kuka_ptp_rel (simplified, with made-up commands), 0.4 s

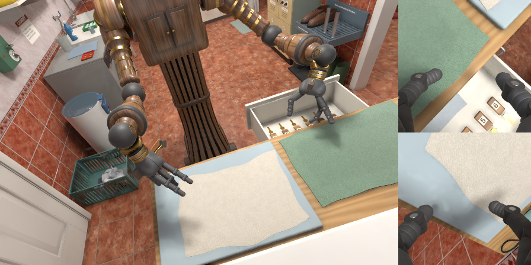R joints 48 -1 61 11 -96 -45, 742 -178 311, 22 21 -95, 63 72 30, 69, tips 0 -49 145, 23 103 129, 0 37 147, -23 103 129. L joints 16 39 84 71 -78 37, 607 390 270, 40 -50 -77, -76 -65 2, 66, tips 0 48 145, 23 -102 129, 0 -35 147, -23 -102 129. Torso joints 824. Camera 1169 -10 934, -70 -1 -71, 22 95 -23

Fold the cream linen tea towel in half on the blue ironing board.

R: PTP_REL {A1 -1.93, A2 -0.54, A3 -0.67, A4 3.82, A5 8.13, A6 17.37}
R: GRIP(55.2)
R: SET_thumb({thumb_x 0.0, thumb_y 1.9, thumb_z 0.1})
R: SET_middle({middle_x 0.0, middle_y -3.9, middle_z 0.0})
L: PTP_REL {A1 14.37, A2 -13.96, A3 -16.64, A4 -6.37, A5 -2.50, A6 -26.40}
L: GRIP(53.8)
L: SET_thumb({thumb_x 0.0, thumb_y -1.2, thumb_z 0.0})
L: SET_middle({middle_x 0.0, middle_y 5.2, middle_z 0.0})
